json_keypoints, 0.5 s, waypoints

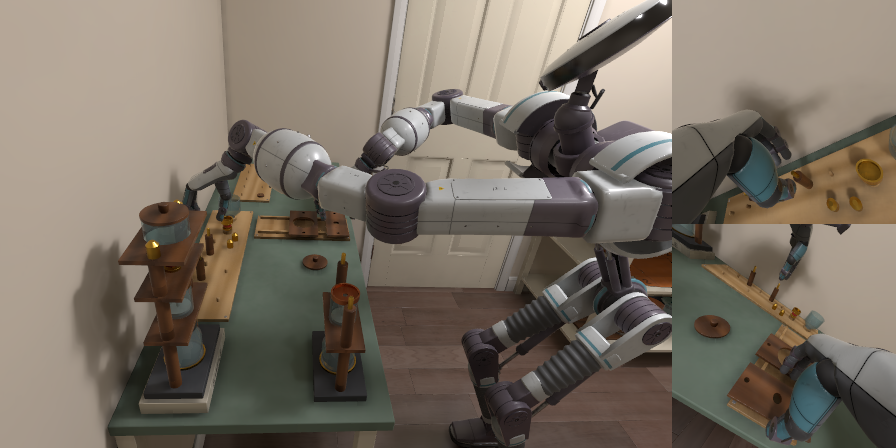R 609 -343 53, 1 -1 -100, 100 3 1, 78, tips 21 9 153, 34 107 154, 9 107 154. L 986 -167 127, -1 1 -100, -99 -14 0, 32, tips 21 -32 153, 34 -84 154, 9 -85 155. Base. Camera 745 845 679, -10 -87 -49, -99 7 8
{"right": {"points": [608.1, -342.8, 173.3, 559.8, -344.8, 53.0, 657.7, -342.2, 53.6], "thumb": [21.2, 8.7, 153.4], "index": [33.9, 106.9, 154.4], "middle": [8.7, 107.1, 154.5]}, "left": {"points": [987.0, -168.9, 247.4, 960.3, -170.8, 127.5, 1012.3, -163.6, 127.3], "thumb": [21.2, -31.5, 153.1], "index": [33.6, -84.1, 154.3], "middle": [9.3, -84.7, 154.8]}, "base": [0.0, 0.0, 0.000]}

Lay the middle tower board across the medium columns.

{"right": {"points": [609.6, -341.2, 158.8, 560.1, -343.9, 38.9, 658.5, -342.1, 38.7], "thumb": [21.2, 8.2, 153.3], "index": [33.9, 107.1, 154.4], "middle": [8.7, 107.3, 154.5]}, "left": {"points": [990.5, -168.9, 228.5, 964.7, -171.4, 108.4, 1016.7, -164.3, 108.5], "thumb": [21.3, -31.5, 153.1]}, "base": [0.1, 0.0, 0.000]}
